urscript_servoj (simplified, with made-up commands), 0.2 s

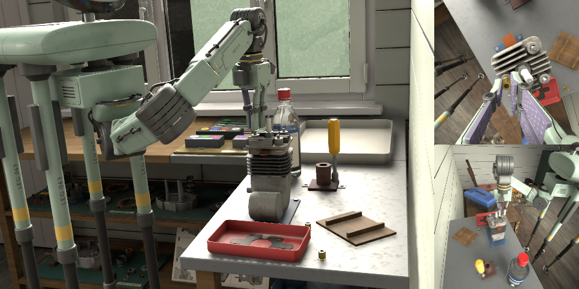R joints 26 105 -55 116 121 -112 -165, 510 201 241, 0 0 -100, 100 -5 0, 12. Torso joints 615. Base. Camera 1313 -813 536, -65 71 -26, 75 66 -8
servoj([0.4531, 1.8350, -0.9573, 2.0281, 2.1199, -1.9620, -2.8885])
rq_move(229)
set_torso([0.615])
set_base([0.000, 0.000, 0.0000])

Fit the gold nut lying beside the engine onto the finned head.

servoj([0.4541, 1.8280, -0.9617, 2.0351, 2.1128, -1.9586, -2.8876])
rq_move(236)
set_base([0.000, 0.000, 0.0001])
